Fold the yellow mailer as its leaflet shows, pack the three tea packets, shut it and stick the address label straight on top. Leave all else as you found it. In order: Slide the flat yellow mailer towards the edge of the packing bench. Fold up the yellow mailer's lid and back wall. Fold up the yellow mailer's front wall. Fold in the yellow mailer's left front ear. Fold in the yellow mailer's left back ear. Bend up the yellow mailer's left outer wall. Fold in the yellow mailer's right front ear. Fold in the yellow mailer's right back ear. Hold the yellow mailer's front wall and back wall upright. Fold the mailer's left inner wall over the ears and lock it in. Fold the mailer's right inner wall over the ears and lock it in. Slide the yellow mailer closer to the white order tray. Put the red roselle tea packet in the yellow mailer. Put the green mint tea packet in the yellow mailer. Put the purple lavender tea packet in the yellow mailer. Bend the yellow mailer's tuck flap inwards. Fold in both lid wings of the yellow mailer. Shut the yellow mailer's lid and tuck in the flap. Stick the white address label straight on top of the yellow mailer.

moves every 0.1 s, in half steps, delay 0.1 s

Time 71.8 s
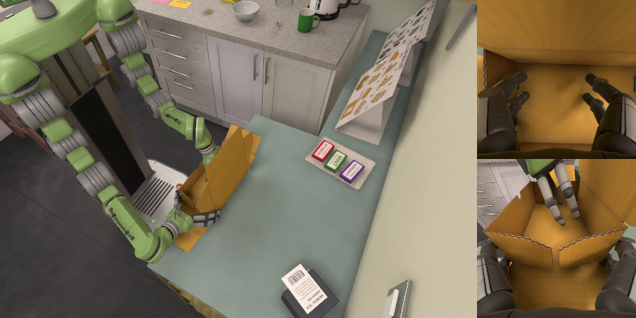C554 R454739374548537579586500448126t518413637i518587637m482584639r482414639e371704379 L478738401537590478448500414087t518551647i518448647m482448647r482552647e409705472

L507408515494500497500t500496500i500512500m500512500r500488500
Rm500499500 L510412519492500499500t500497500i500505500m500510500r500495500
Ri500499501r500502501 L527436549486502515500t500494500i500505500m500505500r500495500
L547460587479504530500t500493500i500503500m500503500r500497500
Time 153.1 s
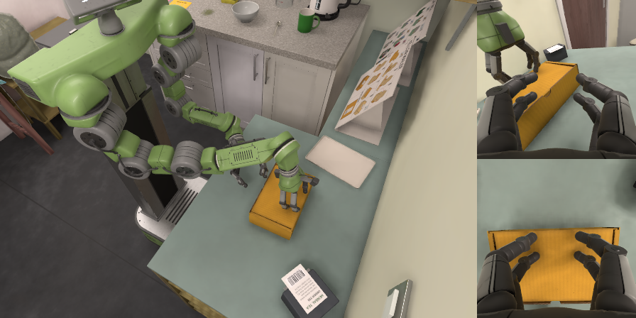C554 R540722368525596487454500411059t518462646i518537646m482538646r482462646e451685384 L504720390537519409410533470059t519538646i518463646m482458647r482538646e421725492

R496528500r500499500 L532470523525458549500m500504500
L538470526527454551500m500505500
L542470526527452553500
L540472522525456549500
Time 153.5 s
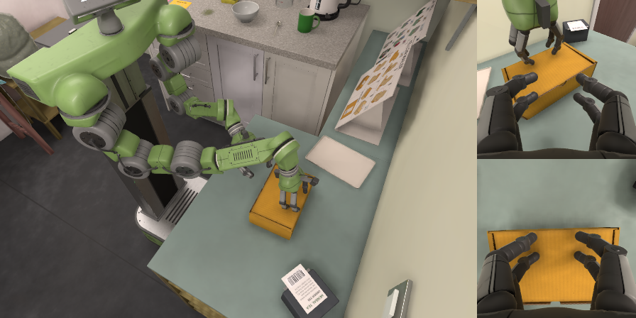C554 R540722368525596487454500411059t518462646i518537646m482538646r482462646e452685384 L510715396550549428415509448059t519538646i518463646m482461647r482538646e428719490

Rr500499501 L525482515517472530500
Rm500500502r500499502 L507492507507488511500
hold
hold
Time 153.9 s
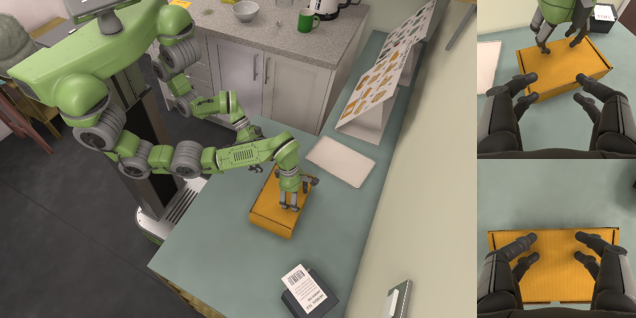C554 R540722368525596487454500411059t518462646i518537646m482538646r482462646e452685384 L515712399550564442425500434059t519538646i518463646m482462647r482538646e437714481

hold
hold
L500502496
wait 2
L500500498
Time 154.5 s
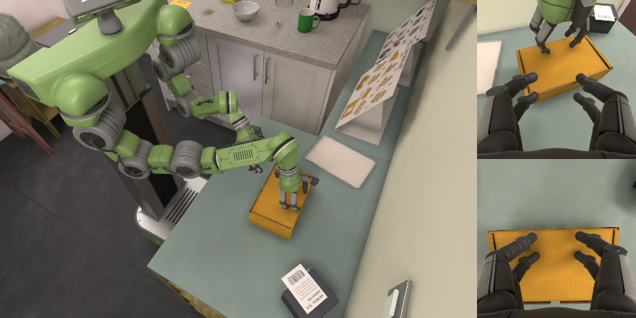C554 R540722368525596487454500411059t518462646i518537646m482538646r482463646e452685384 L515713398550564442425500434059t519538646i518463646m482462647r482538646e438714481

Rr500498502
hold
R488508495500496498500t500505500i500495500m500494500r500505500 Lt500495500i500505500m500506500r500495500
R475472487500490496500t500511500i500489500m500489500r500511500 Lt500489500i500511500m500511500r500489500
R459446472499476490500t500512500i500488500m500488499 Lt500488500i500512500m500512500r500488500
R445438452498456480500t500512500i500488500m500488500r500512500e443528472 L496498500500500500500t500488500i500512500m500512500r500488500e500496500
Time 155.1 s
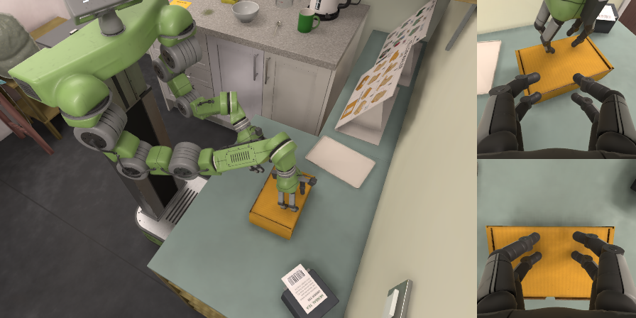C554 R537718367527596489459501409046t518469647i518531646m482531647r482469647e449686383 L515713398550564442424500434046t519531646i518469647m482468647r482532646e438714481

R430454439496442476500t500511500i500489500m500489500r500512500e429544463 Lt500497499i500505499m500505498r500495499e502496498
R425460430497436474500t500509498i500488497m500487497r500514497e430540459 Lt500486495i500521493m500522492r500479493e500498500
R433466427492438477500t500501500i500499500m500499500r500502500 Lt500497500i500503500m500504500r500497500
R447476426486444480500t500502499i500498499m500497499r500503499 Lt500493499i500510498m500510498r500490498
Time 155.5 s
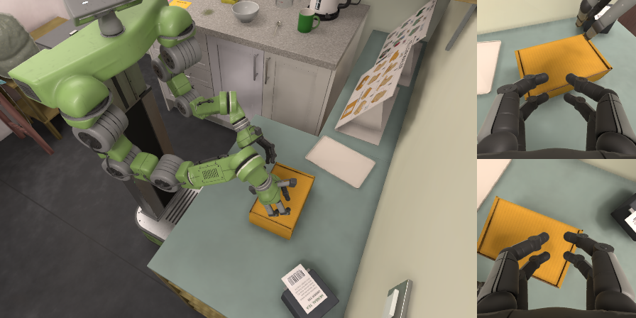C554 R524709354545589502499502400019t518482646i518517645m482517645r482483646e436693377 L515713398550564442424500435018t519518644i518484644m482484643r482516643e437713481

R467486432471458489500t500513496i500483494m500482494r500518493 L517488496509496509500t500483494i500523490m500522490r500477490
R484496440452476499500t500500501i500500501m500500501r500500501 L546466487527490527500t500499500i500502500m500502500r500498500e592452409
R497506449439490506500t500503499i500494499m500494498r500506498 L563450478540486538500t500507503i500489504m500489504r500510504e630424371
R507512452437496508500t500493503i500509504m500510504r500490504 L563450472542486541500e628406372
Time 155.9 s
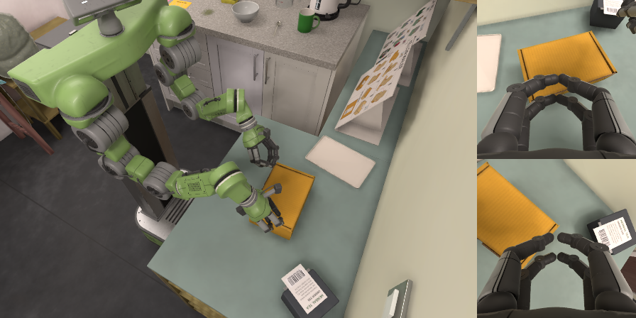C554 R518706340551586492525477406008t518487645i518511644m482510644r482490644e430697372 L521709396544576453427499431001t519511643i518494642m482492642r482508642e446709473

R509514455441498506500 L556460468539488536500r500509503
R506510456443496504500e506546519 L545470452535496532500t500502501e590390409
R504512458445496504500 L536484439531504529500m500499501e580398410
R506512460447498505500m500501500 L531492433527508527500
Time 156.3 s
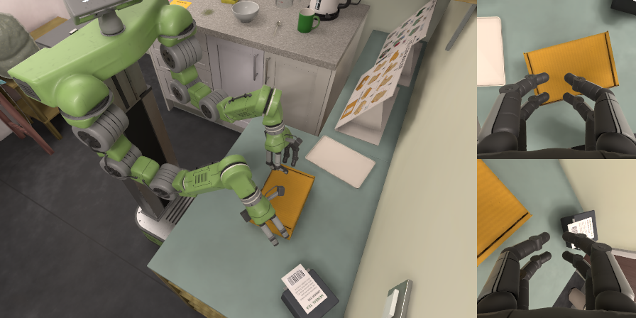C554 R520709330548578459529442424019t518482647i518518647m482517647r482483647e432704376 L531702388523595478431500427023t519520647i518480646m482480646r482519646e469688449

R506512462449498503500 L529496435526508525500
R506512464453498503500 L525502436524508523500
R503508472464498502500 L517500449516508516500
R501502488480498500500 L506500477507504507500
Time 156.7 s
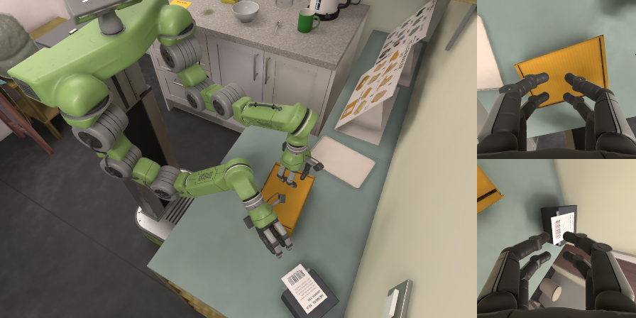C554 R522711321546561436533421449020t518482647i518518647m482518647r482482647e429712380 L537701375504600496427500431024t519520647i518480646m482480647r482520646e483667432

R498500500 L498502496
hold
hold
hold
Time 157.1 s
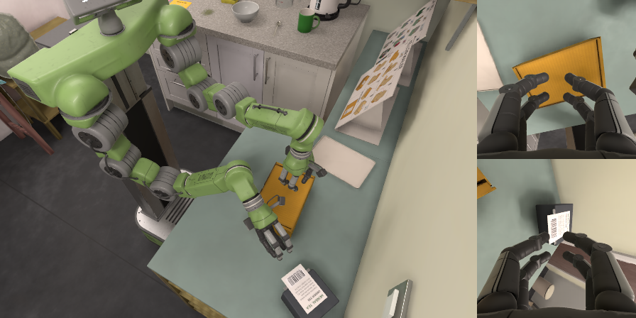C554 R522711320547557433533418453020t518482647i518518647m482518647r482482647e428714381 L537701373503600498427500432024t519520647i518480646m482480647r482520646e486663428

L500502502
R502500502
L498500504
hold
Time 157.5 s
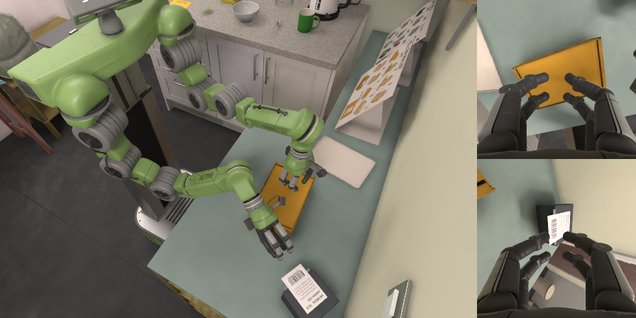C554 R522712320547557433533418453020t518482647i518518647m482518647r482482647e428714380 L538702373503600497427500432024t519520647i518480646m482480647r482520646e486664429

hold
hold
R505528492481502486500
R510556485461502472500
R512570481449500467500
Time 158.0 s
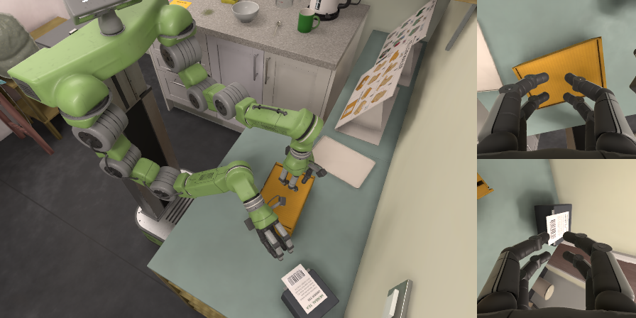C554 R523713319548553430529415456020t518482647i518518647m482518647r482482647e426716381 L537702373503600497427500432024t519520647i518480646m482480647r482520646e486664429

R514562479451498467500
R521546476464496476500
R525528470481496488500
R523512468492498495500
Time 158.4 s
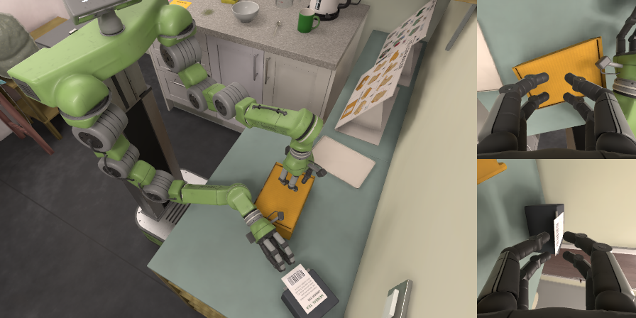C554 R526725314556518419510402485020t518482647i518518647m482518647r482482647e417725384 L537702373503600497427500432024t519520647i518480646m482480647r482520646e486664429

R517504472 L498498504
R510500485
hold
hold
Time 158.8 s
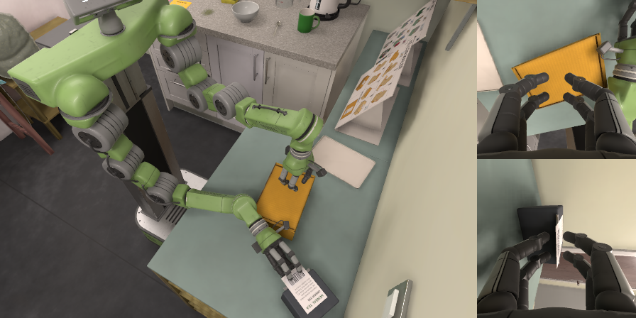C554 R531727308557514419508401488020t518482647i518518647m482518647r482482647e421725382 L537702373503600497427500432024t519520647i518480646m482480647r482520646e486664429

hold
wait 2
R498496502
hold
hold
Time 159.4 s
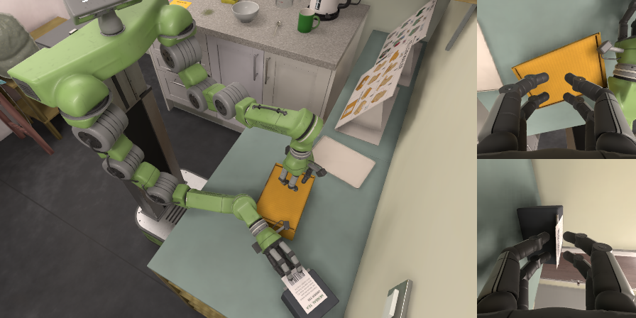C554 R531727308557515419508401488020t518482647i518518647m482518647r482482647e421725382 L537702373503600497427500432024t519520647i518480646m482480647r482520646e486664429

hold
Rt500506500i500495500m500495500r500505500
hold
Rt500506500i500495500m500495500r500505500
Rt500506500i500494500m500494500r500505500
Rt500506500i500495500m500494500r500505500
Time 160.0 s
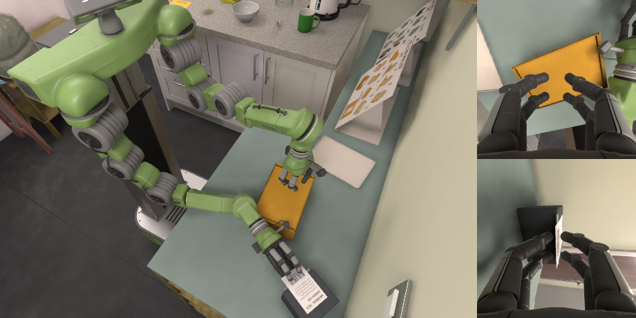C554 R531727308557515419508401488010t518488647i518514647m482514647r482486647e421725382 L537702373503600497427500432024t519520647i518480646m482480647r482520646e486664429

Rt500506500i500494500m500494500r500505500
Rt500504500i500494500m500494500r500506500
Rt500501500i500497500m500497500r500503500
Rt500504498i500495497m500494497r500505498
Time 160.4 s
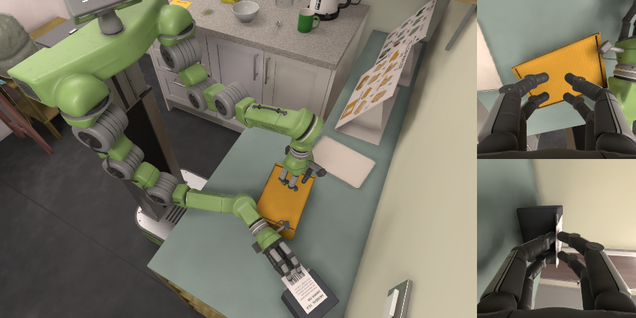C554 R531727308557514419508401488000t518494647i518509647m482508647r482492647e421725382 L537702373503600497427500432024t519520647i518480646m482480647r482520646e486664429

Rm500495497
R496478504
R489440507504500502500r500503498
R478418522508498505500
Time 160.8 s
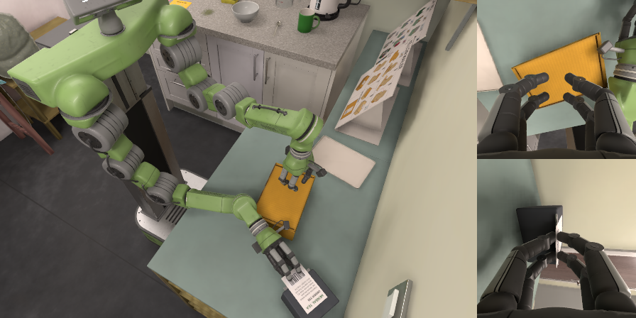C554 R531725308557515419508401488000t518495647i518508646m482507647r482493647e421724382 L537702373503600497427500432024t519520647i518480646m482480647r482520646e486664429

R467422543508490505500
R461448562506482505500
R460474574504476504500
R459490582502474502500
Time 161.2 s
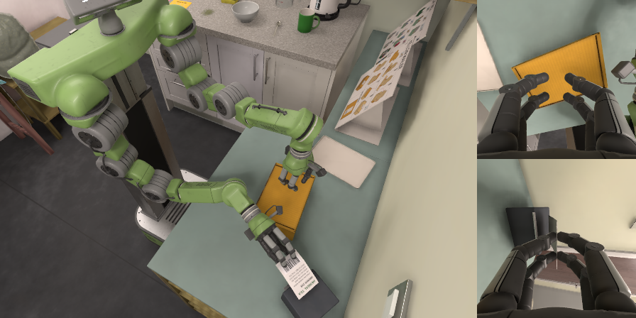C554 R525711316562520424513402484000t518495647i518508646m482507646r482493646e416723384 L537702374503600497427500432024t519520647i518480646m482480647r482520646e486664429

R459494586502472502500
R459494588502470502500
R461496588500470500500
R463496589500472500500
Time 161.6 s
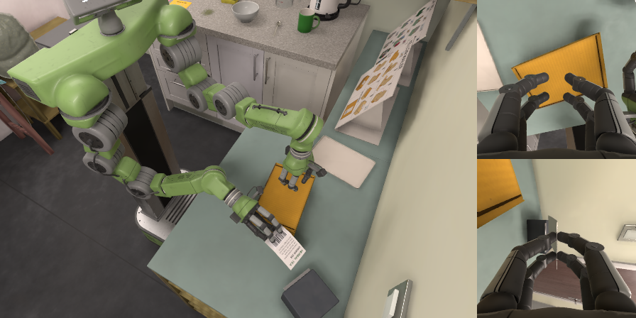C554 R517710334575523438518403485000t518495647i518508646m482507646r482493646e400725389 L537702373503600497427500432024t519520647i518480646m482480647r482520646e486664429

R465498589502472502500
R479500590502476500500
R501504593500486500500
R518508594
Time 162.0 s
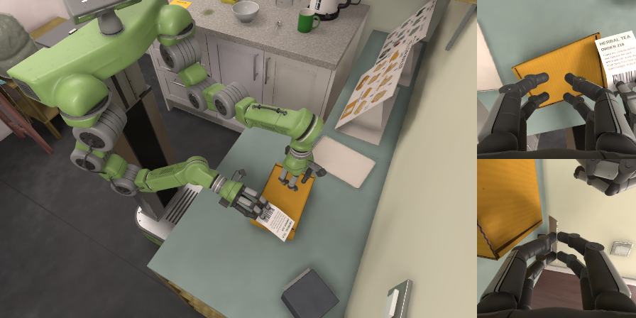C554 R510709352585524454521403488000t518495647i518508646m482507646r482493646e386724391 L537702373503600497427500432024t519520647i518480646m482480647r482520646e486664429

R527508593
R527508585
R523506573
R515504550 L498498502
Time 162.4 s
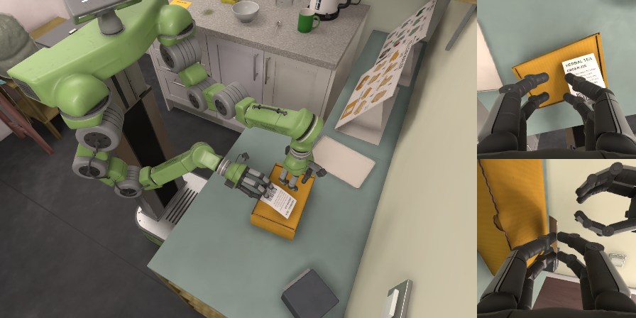C554 R515711371586524455522403489000t518495647i518508646m482507646r482493646e390725390 L537702373503600497427500432024t519520647i518480646m482480647r482520646e486664429

R506500523
R499500506
hold
hold
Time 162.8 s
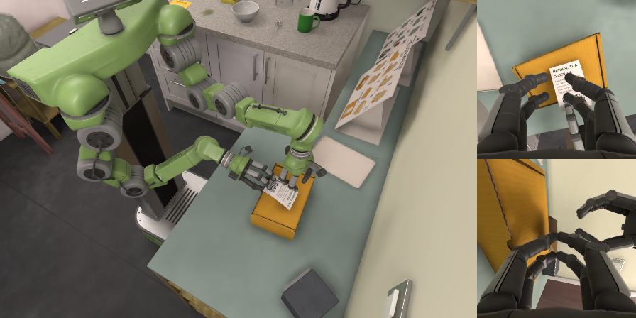C554 R517712377586524455522403489000t518495647i518508646m482507646r482493646e393725390 L537702373503600497427500432024t519520647i518480646m482480647r482520646e486664429

R502506496507500511500 L496508500491492509500
R507514495514498524500 L494518497480486516500
R508516497517498532500 L494524497476482520500
R506516501517498534500 L494524495476482522500
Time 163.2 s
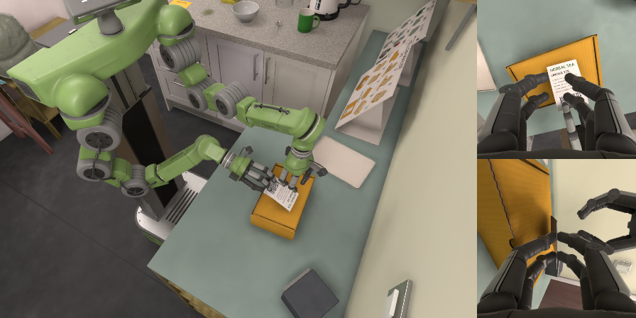C554 R518714377584533457529406484000t518495647i518508646m482507646r482493646e396724390 L537704373497600491430492429024t519520647i518480646m482480647r482520646e487665431

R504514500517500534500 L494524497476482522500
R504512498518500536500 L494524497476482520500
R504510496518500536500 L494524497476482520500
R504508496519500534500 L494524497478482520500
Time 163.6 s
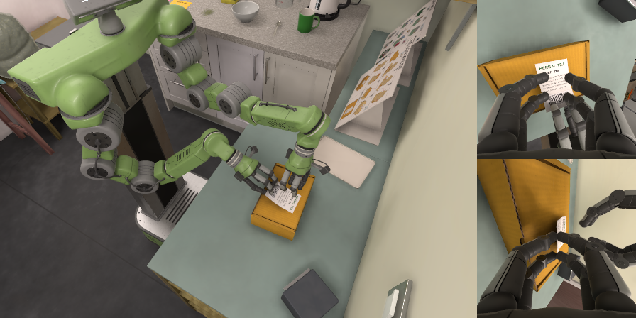C554 R519718376573557463551418474000t518495647i518508646m482507646r482493646e406720392 L535709371485595473443469424024t519520647i518480646m482480647r482520646e488670437

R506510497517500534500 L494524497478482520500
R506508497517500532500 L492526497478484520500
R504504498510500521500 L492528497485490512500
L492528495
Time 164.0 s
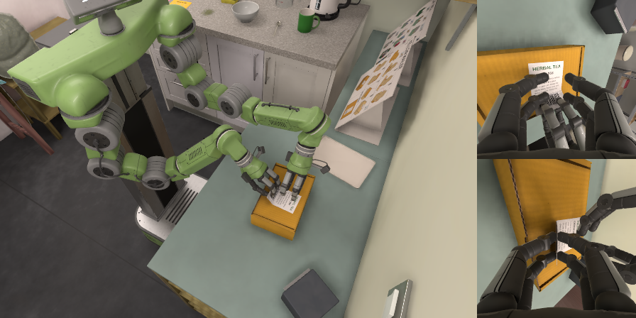C554 R520721376557577472569437465000t518495647i518508646m482507646r482493646e419713391 L534714370477587456459450424024t519520647i518480646m482480647r482520646e488677442

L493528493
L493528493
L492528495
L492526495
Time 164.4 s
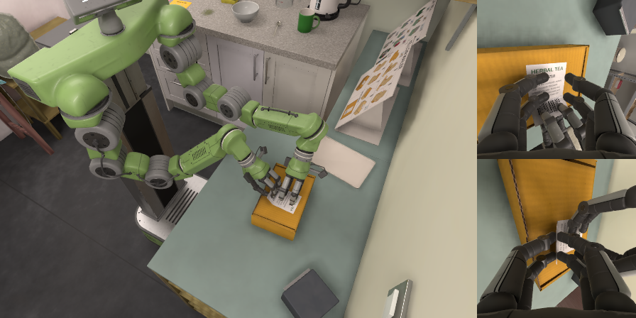C554 R520721376554580473571440464000t518495647i518508646m482507646r482493646e421712391 L533720368476585453461447425024t519520647i518480646m482480647r482520646e487681443

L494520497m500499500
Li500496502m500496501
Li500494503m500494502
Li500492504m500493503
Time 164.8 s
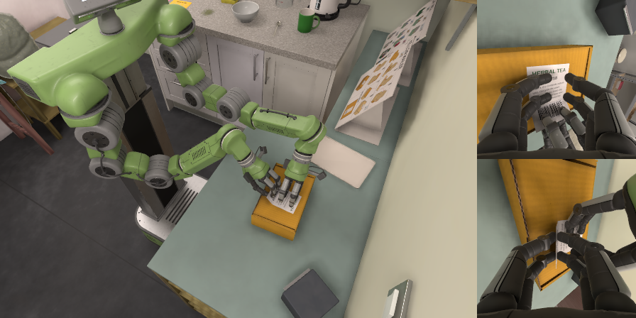C554 R520721376554580472571440464000t518495647i518508646m482507646r482493646e421712391 L533722368477585453461447425019t519520647i518485644m482485645r482520646e487682443

Ri500497499m500498499r500502499 Li500491504m500492503
Rt500501500i500499500m500499500r500501500 Li500490504m500491503
Rt500499500i500501500m500501500r500499500 L494516497i500489504m500491503
Rt500498500i500501500r500498500 Li500489504m500490503
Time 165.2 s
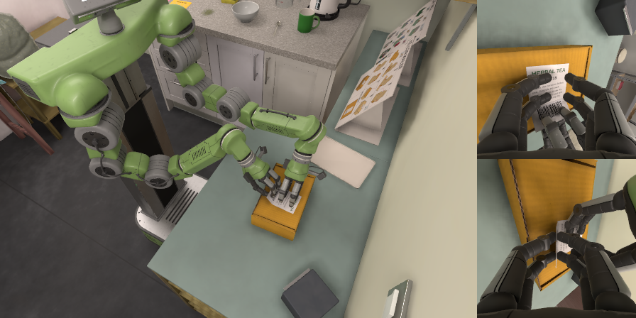C554 R520721376554580472571439464000t518494647i518508646m482507646r482493646e421712391 L533722368477585453461447425019t519520647i518485645m482484645r482520646e487682443

Rt500498500i500502500m500502500r500498500 Li500488504m500489503
Rt500497500i500503500m500503500r500497500 Li500487504
Rt500493500i500506500m500506500r500494500 Li500486504m500488503
Rt500486499i500511500m500511500r500487500 Li500485505m500488504
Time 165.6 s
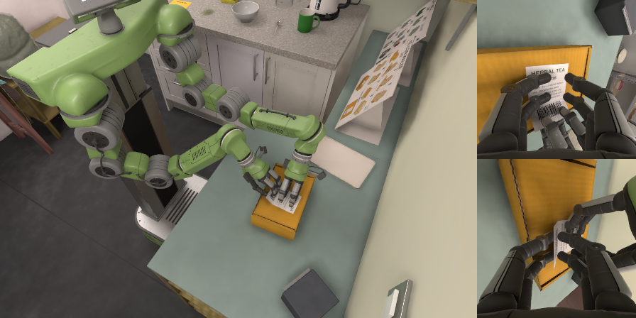C554 R520721376554580473571439464003t518491647i518510646m482509646r482490647e421712391 L533722368477585453461447425020t519520647i518484645m482483645r482520646e487682443

Rt500486498r500486499 Lm500487504
Rt500489498i500506500r500488499 Li500484505
Rt500492499r500490499 Lm500487503
Rt500495500i500499500m500499500r500495500 Li500484504m500487503
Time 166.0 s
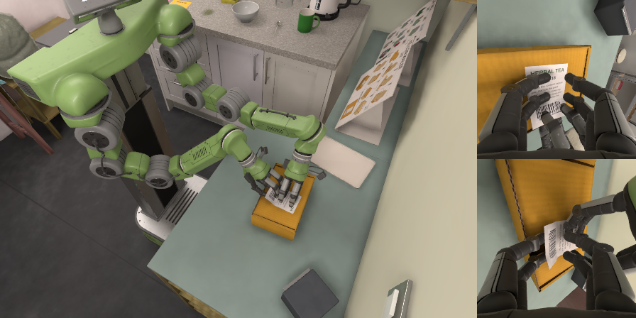C554 R521721376554579472571439464025t518479645i518520646m482519646r482480645e421712391 L533722368477585453461447425021t519520647i518483646m482482646r482520646e487682443

Rt500502501i500495499m500494499r500503500 Li500483504m500486503
Rt500503501r500504500
Li500482504
Rt500503500i500497499r500503499 Li500482504m500486503
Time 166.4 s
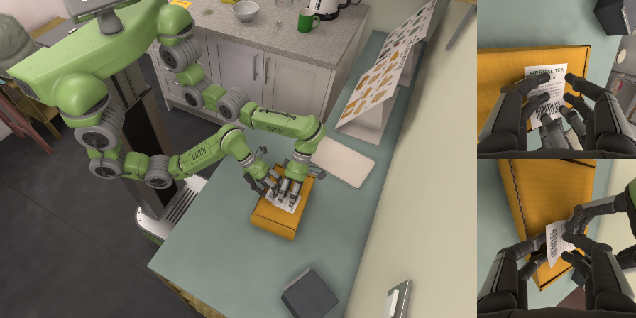C554 R520721376554579473571439464020t518480646i518516646m482514646r482482646e421712391 L533721368477585453461447425022t519520647i518482646m482481646r482520646e487682443

R498498500t500500501i500504501m500506501r500497501 Li500482504
R496496500 Li500482504m500486503
R494494501 Li500481504
R494490503r500497501 Lm500485503
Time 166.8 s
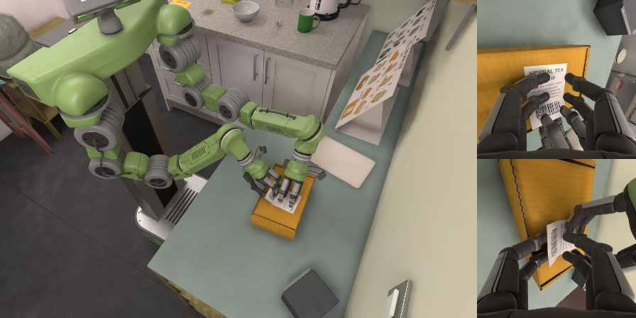C554 R520721376554580473571439464022t518480647i518518646m482518646r482481647e421712391 L533721368477585453461447425022t519520647i518482646m482481646r482520646e487682443

R491486505
R487482505 Li500480504m500485504
R485480507r500498499
R485480507r500501499 Li500480504
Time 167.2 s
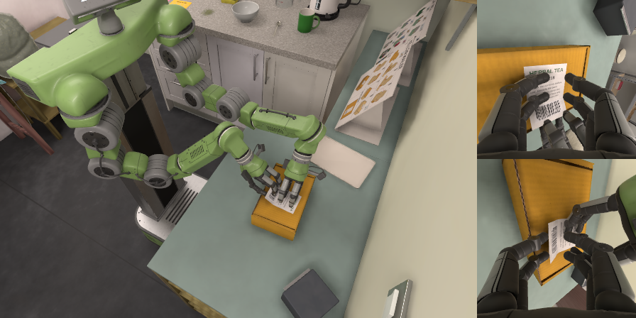C554 R518718377554579473571439464023t518480647i518519646m482520647r482479648e420711391 L533721367477585452461447425023t519520647i518481646m482480647r482520646e487682443

R487482509 Li500480504
R485478509
R485476509
R489484505e502498500
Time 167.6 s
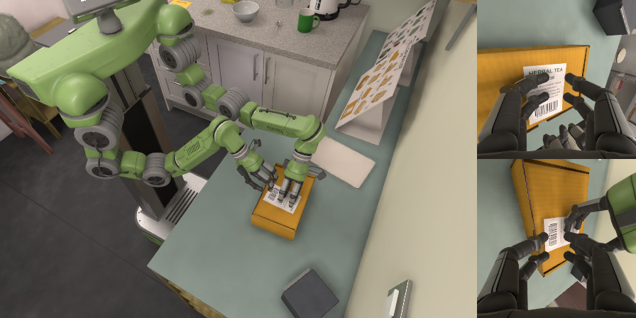C554 R515714378554579473571439464023t518480647i518519646m482520647r482480647e419710392 L533721367477585452460447425023t519520647i518481647m482480647r482520646e487682443

Re504500500
Lm500486503
hold
hold
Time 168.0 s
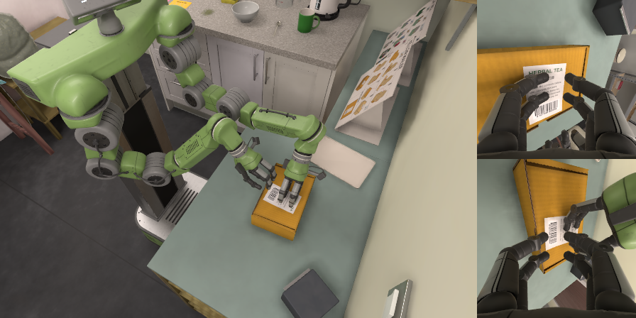C554 R514712379554580473571440464023t518480647i518519646m482520647r482480647e419709392 L533721367477585452460447425023t519520647i518480647m482480647r482520646e487682443

Li500480504
R502502498
hold
R502502498
Li500479503m500486502
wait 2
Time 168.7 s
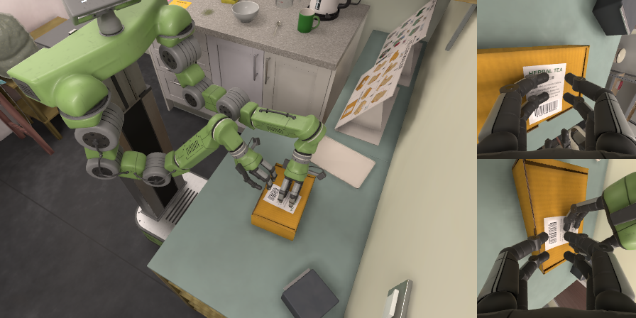C554 R514713379554580473571439464023t518480647i518519646m482520647r482480647e419709392 L533721367477585452460447425024t519520647i518480647m482480647r482520646e487682443

R466492497493500487500
R433484491487500473500 L495522506m500487503
R420480478485502470500 L478522518i500479504
R429480463488502477500 L459520532
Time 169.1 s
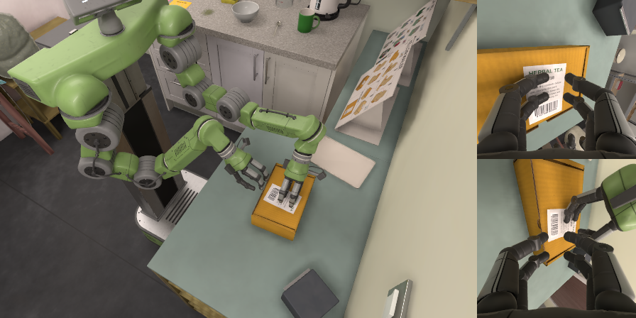C554 R505710377563571468563429468023t518480647i518519646m482520647r482480647e410714392 L532721368477585452460447425024t519520647i518480646m482480646r482520646e487682443

R445484446 L446520537
R459486431496500496500 L443520528
R466486424e482502498 L452520497
R466486424e488502501 L467520466m500490502
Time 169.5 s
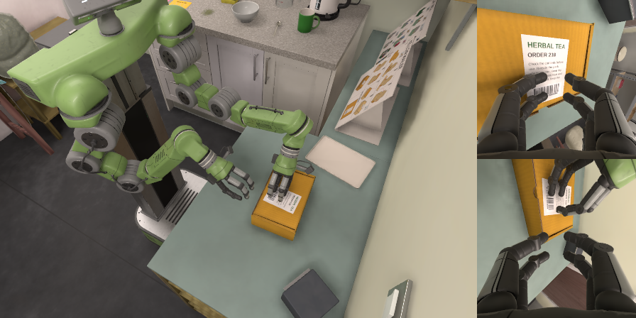C554 R495707365569564465557423471023t518480647i518519646m482520647r482480647e395717390 L523721373478585452460447425027t519520647i518477647m482477647r482520646e479685448

R464488424 L497522453i500485503m500492502
R467488426 L525524454i500488503m500495502
R481494452 L544524460i500489503m500496501
R496500481 L549522469i500489503m500496501
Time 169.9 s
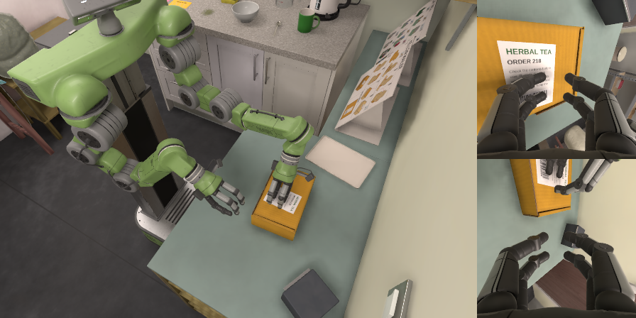C554 R487704350569564465557423471023t518480647i518519646m482520647r482480647e393717391 L524721365477585453460448425028t519520647i518476647m482476648r482520646e481684443

R504502496 L534510481m500496501
L516494500i500487503m500496502
L509464529496500496500
L512436560495500489500m500500501
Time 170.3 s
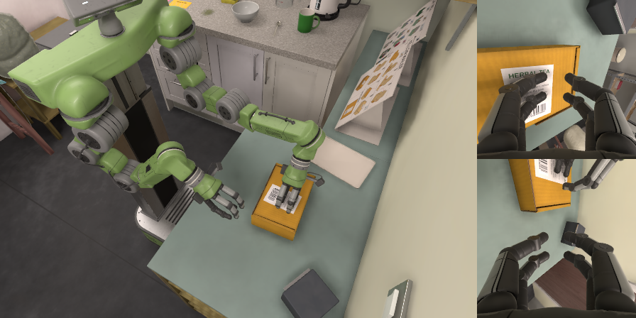C554 R488704349568564465557423471023t518480647i518519646m482520647r482480647e393717391 L530720362476585453461448424029t519520647i518474649m482474648r482520646e487680439

L513430588494502483500i500502499m500505498
L513444606492502477500i500511497m500506498
L515456612493502473500i500512497
L516460614493502473500
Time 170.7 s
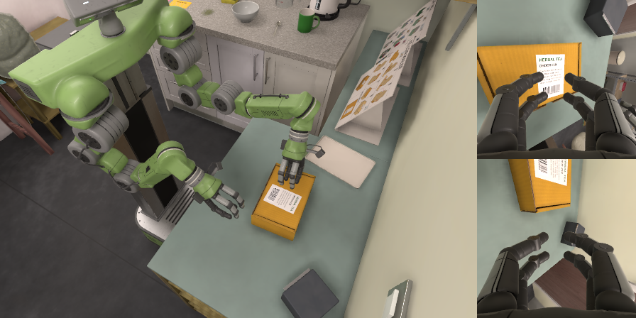C554 R488704349568564465557423471023t518480647i518519646m482520647r482480647e393717391 L534707380488585449453450427030t519520647i518474648m482478647r482520646e482679450

L518460614494502475500i500504499
L515462606494502475500
L509476567498502484500
hold
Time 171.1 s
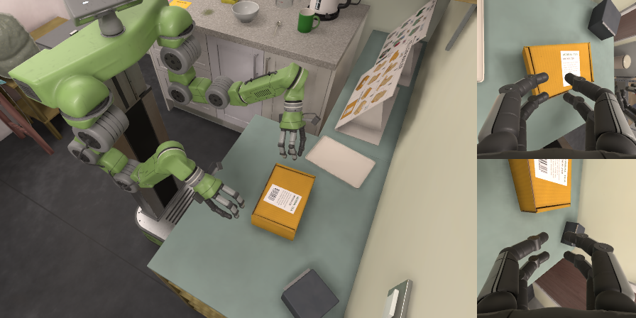C554 R488704349568564465557423471023t518480647i518519646m482520647r482480647e393717391 L538699402503583444444455430024t519520647i518479647m482479647r482520646e474684462

L500498504
hold
hold
hold
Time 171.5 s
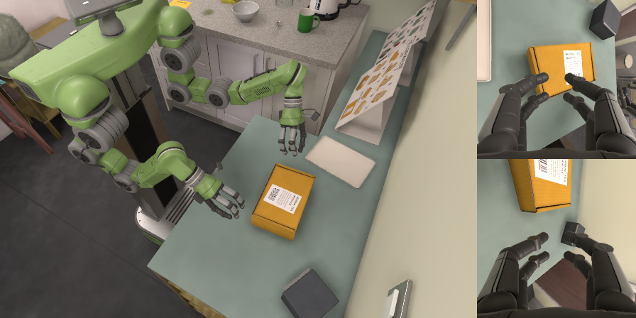C554 R488704349568564465557423471023t518480647i518519646m482520647r482480647e393717391 L538699403503583445443456430024t519520647i518480647m482479647r482520646e474685463

R496498504
L496498502
R496498502 L498498502
L498498502
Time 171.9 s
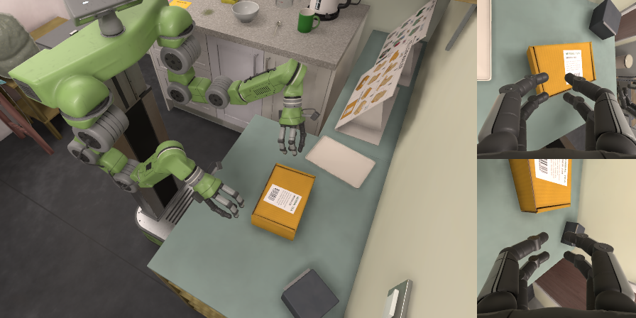C554 R488704349568564465557423471023t518480647i518519646m482520647r482480647e392717391 L538699403503583445443456430024t519520647i518480647m482479647r482520646e474685463

hold
hold
hold
hold
